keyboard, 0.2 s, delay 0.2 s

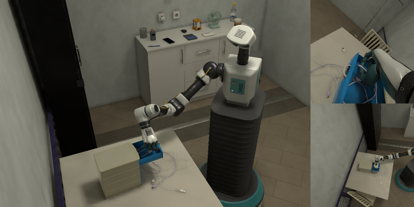R -68 1215 1279, 4 99 -11, 36 -12 -93, 0, tips 19 38 107, 21 50 108, 6 45 64, -10 42 57, -22 41 52. Camera 1415, -3 57 82, 100 5 0

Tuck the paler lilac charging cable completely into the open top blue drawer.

> a1 f4 w1
